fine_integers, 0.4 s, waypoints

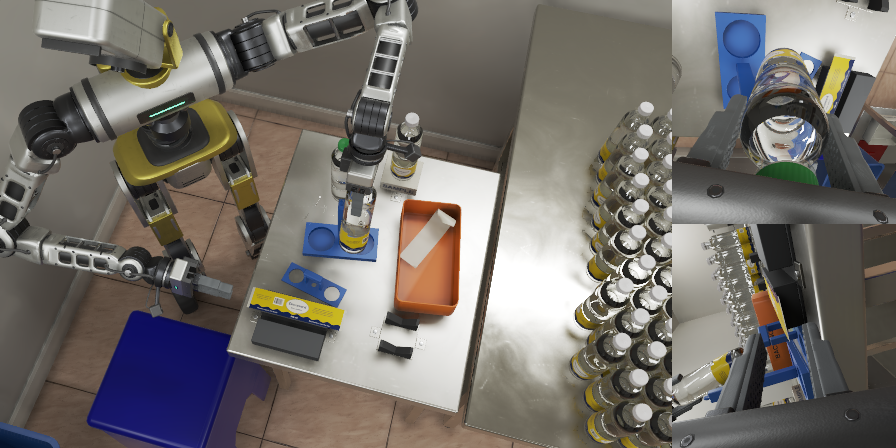R 399 -49 38, 67 73 -18, -12 -13 -98, 30. L 434 261 259, 18 -17 -97, 71 -66 25, 58. Base. Camera 932 -62 1393, -38 20 -90, 47 88 0
39940,-4920,3800,-16600,6424,-5421,3014,43436,26124,25945,26616,11569,1479,5775,0,0,0

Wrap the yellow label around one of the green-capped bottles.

39921,-4929,3807,-16599,6428,-5407,3014,43460,27868,20970,27573,14381,211,4839,-2,2,0
